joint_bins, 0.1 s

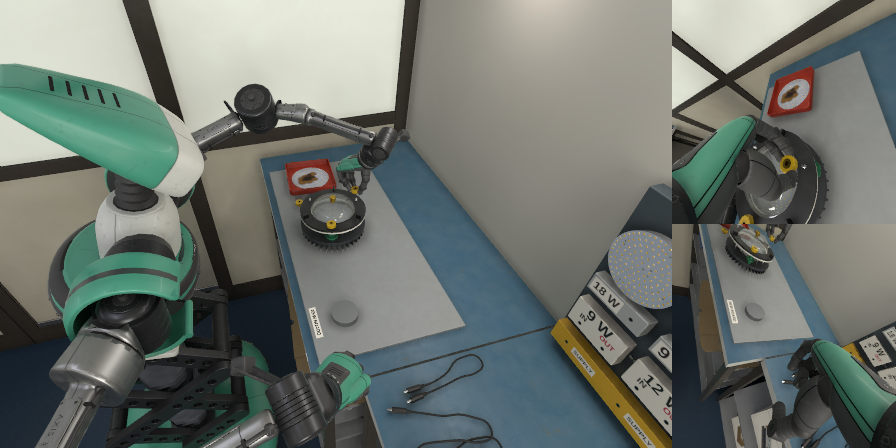R joints 100 116 -74 126 120 -68 -36, 363 -381 955, 1 0 -100, 71 70 1, 30, tips 16 16 107, 16 78 107, 6 43 74, -10 40 66, -21 39 60. L joints 125 15 -121 62 105 -114 154, 584 192 935, 0 1 -100, 46 -89 -1, 17, tips 15 -29 124, 24 -61 126, 6 -61 125, -10 -42 56, -22 -42 51. Torso joints 168. Base. Camera 296 -664 1605, 19 72 -67, 96 -27 -1

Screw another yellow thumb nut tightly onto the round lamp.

128 128 128 128 128 128 128 79 128 128 128 128 128 128 128 128 128 128 128 128 128 128 128 127 128 129 128 127 128 128 8 128 128 128 128 128 128 128 128 128 128 128 128 128 128 128 128 128 128 128
